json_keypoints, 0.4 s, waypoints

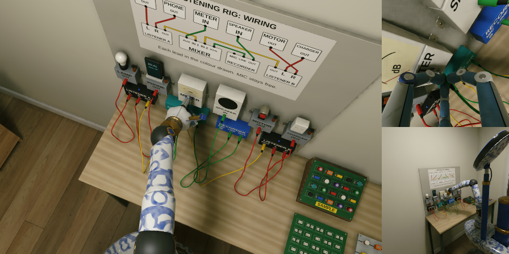R 660 97 238, 75 1 -66, -66 0 -75, 8, tips 0 -11 131, 12 5 132, -12 5 132. Base. Camera 199 -93 1282, 35 13 -93, 38 -92 1
{"arm": {"points": [569.3, 96.4, 317.4, 668.9, 97.2, 249.0, 650.4, 97.2, 227.8], "thumb": [0.0, -10.7, 130.7], "index": [11.8, 5.0, 131.7], "middle": [-11.8, 5.1, 131.8]}, "base": [0.0, 0.0, 0.000]}

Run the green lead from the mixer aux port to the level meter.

{"arm": {"points": [573.8, 98.2, 318.2, 670.0, 98.8, 245.8, 656.7, 98.7, 230.9], "thumb": [0.0, -10.6, 131.4], "index": [-3.6, 2.0, 120.2], "middle": [3.2, 3.0, 120.8]}, "base": [0.0, -0.1, 0.000]}
